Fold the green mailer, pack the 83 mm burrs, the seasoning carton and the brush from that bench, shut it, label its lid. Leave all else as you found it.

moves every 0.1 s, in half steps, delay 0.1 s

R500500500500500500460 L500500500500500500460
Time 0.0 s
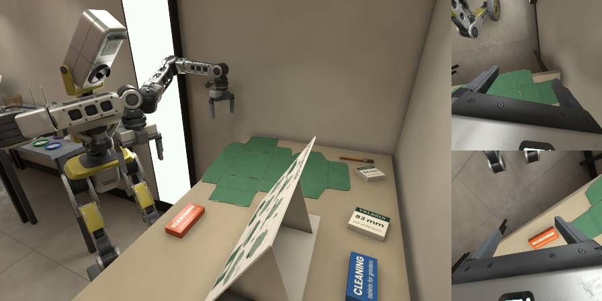C526 R431594431500600500576500565110e367548398 L491598562500600500576500565110e428540596

R495504504513504499500 L502500490499502502500
R486510510534512497500 L504500473496508502500
R478510514553520494500 L504500456495512504500
R474506516569528492500 L501500442495516504500
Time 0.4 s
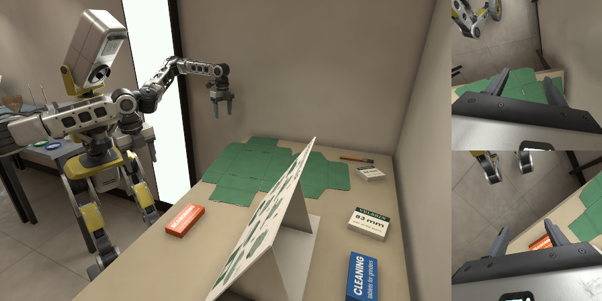C526 R429595432502598517580488559070e364551395 L492598558499600498579502562070e430540596

R472496512575536494500 L502502435494518505500
R474486506575540494500 L500500434493518507500
R478476497572544495500 L499498436493516507500
R482468487571548496500 L496498436494516505500
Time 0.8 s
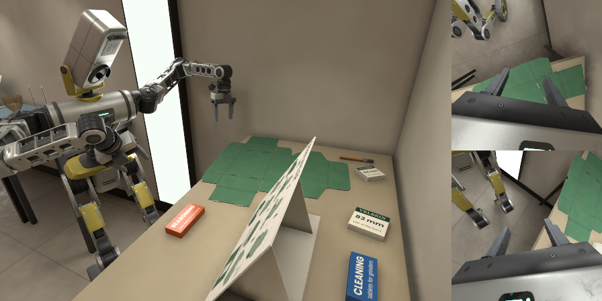C526 R423593434519574564590460518070e346568385 L492598543494600494586509550070e439543594

R488460479569550499500 L493498437492516504500
R491456471567552503500e408538502 L492498435492516504500
R497456466566554507500 L490496437492516504500
R503458461565554512500 L489496436492514504500
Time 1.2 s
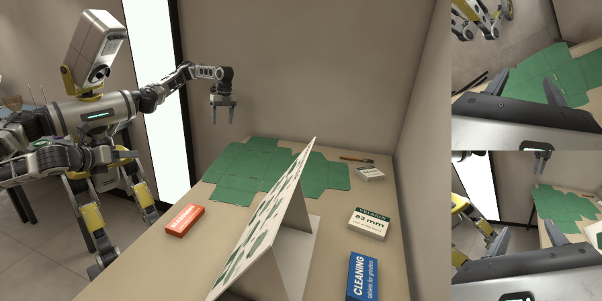C526 R420584429549535580586466461070e325580384 L491597529489599490591514539070e449547590

R509462460565554516500 L489496436492512504500
R513464460564552520500 L488496438492510504500
R521470463564548523500 L485494438492508504500
R527478465565546526500 L486494436493504503500
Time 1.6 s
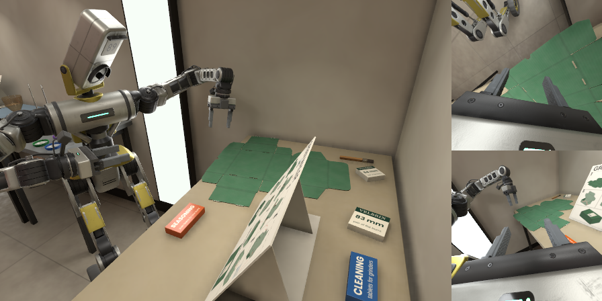C526 R423576420577507564563507423070e310584386 L488596515485598485594519530070e458552585

R529488469565544529500 L486496436495500504500
R530494475566542532500 L486496436493498503500
R531502477565540533500 L488496438494494501500
R527508480561538531500 L488496438494488501500
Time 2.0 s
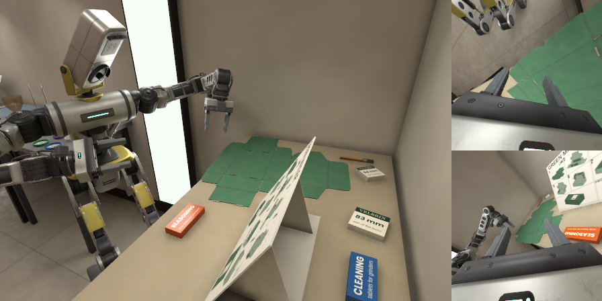C526 R429574414593502537529558424070e306578386 L485595501483597481593522529070e468561577

R520516475561540531500 L488498438494484501500
R516524470562542534500e527402500 L490498441497480500500
R509530460559546534500 L493498444497478500500
R499536453557552533500 L493500444497476500500
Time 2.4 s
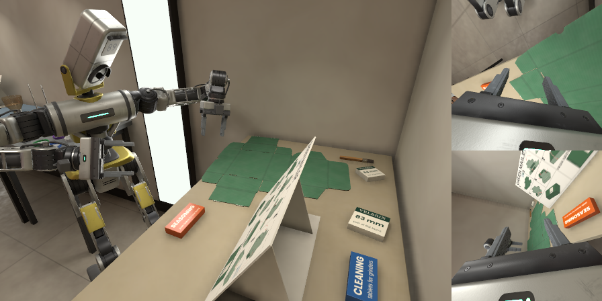C526 R434578408598515510491590457070e310558385 L482594487485596476588524540070e475571566

R486536446557556530500 L494500447497474500500
R475534441555560526500 L495500448497472498500
R463530438553564522500 L494500449497472498500
R454528436552566520500e504464512 L494500449497472498500
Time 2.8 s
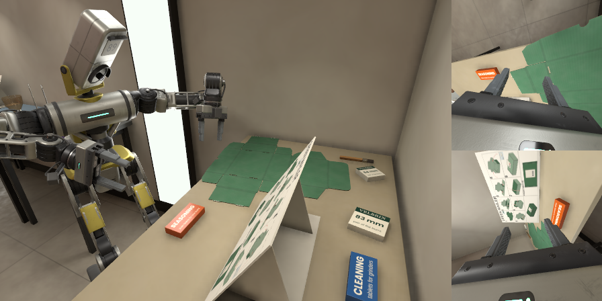C526 R430585395590538479463593509070e314544387 L481594475491596472579524557070e480576555

R446524438550566516500e496470512 L494500449498472499500
R437520441548568512500e490480510 L494498447498472496500
R430518451549570510500e487486508 L487496445499476494500
R426514460549570507500e485490507 L483492444500480493500e511486442
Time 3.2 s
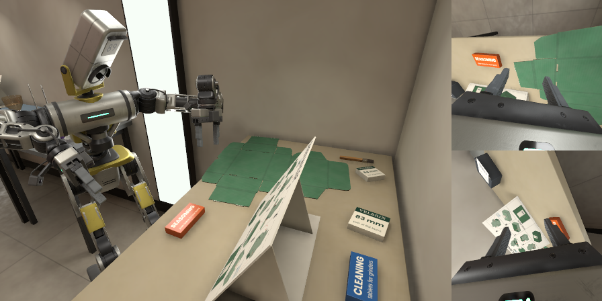C526 R417590382567560456473575560070e312538389 L480594463500595469565523572070e483579544

R425512472548570505500e483492507 L477488445501484491500e509470445
R424510483548570505500e483494507 L472486449502490490500e507462444
R422506496548570505500e480496508 L467484453505496489500e506458443
R424504510551568504500e478498507 L464480458506502487500e501452442
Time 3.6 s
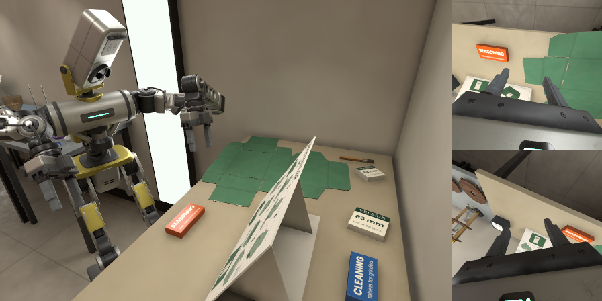C526 R400592377539579453512546588070e308537391 L474592452510595472559517579070e485574530

R430500524552568502500e477498508 L459480461508506486500e496448443
R433494536554566504500e477500508 L456480465509508484500e492442445
R442490540550558506500e478502507 L461480472508510486500e490446451
R455488539541546504500e482502505 L466482479508508489500e486452464
